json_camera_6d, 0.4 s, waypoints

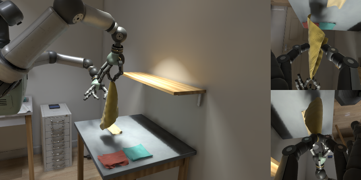R -118 -61 1036, -17 89 42, -91 3 -42, 0, tips 0 -5 143, 23 78 145, 0 6 147, -23 78 145. L -227 49 1272, 30 76 -58, 90 -3 43, 26, tips 0 23 145, 23 -101 131, 0 -21 146, -23 -103 129. Base. Camera 560, 7 -97 -22
{"right": {"position": [-0.118, -0.061, 1.036], "rotation": [0.386, 0.455, -0.802, -0.906, 0.027, -0.422], "gripper": 0.000, "thumb": [0.000, -0.005, 0.143], "index": [0.023, 0.078, 0.145], "middle": [0.000, 0.006, 0.147], "ring": [-0.023, 0.078, 0.145]}, "left": {"position": [-0.227, 0.049, 1.272], "rotation": [-0.309, 0.654, 0.691, 0.902, -0.030, 0.431], "gripper": 0.026, "thumb": [0.000, 0.023, 0.145], "index": [0.023, -0.101, 0.131], "middle": [0.000, -0.021, 0.146], "ring": [-0.023, -0.103, 0.129]}, "base": [0.000, 0.000, 0.000]}

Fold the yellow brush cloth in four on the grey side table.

{"right": {"position": [-0.118, -0.061, 1.036], "rotation": [0.384, 0.460, -0.801, -0.907, 0.025, -0.421], "gripper": 0.000, "thumb": [0.000, 0.018, 0.130], "index": [0.023, 0.079, 0.145], "middle": [0.000, -0.031, 0.120], "ring": [-0.023, 0.079, 0.145]}, "left": {"position": [-0.217, 0.093, 1.256], "rotation": [-0.298, 0.689, 0.661, 0.900, -0.029, 0.435], "gripper": 0.026, "thumb": [0.000, 0.023, 0.145], "index": [0.023, -0.103, 0.129], "middle": [0.000, -0.021, 0.146], "ring": [-0.023, -0.102, 0.129]}, "base": [0.000, -0.001, 0.000]}
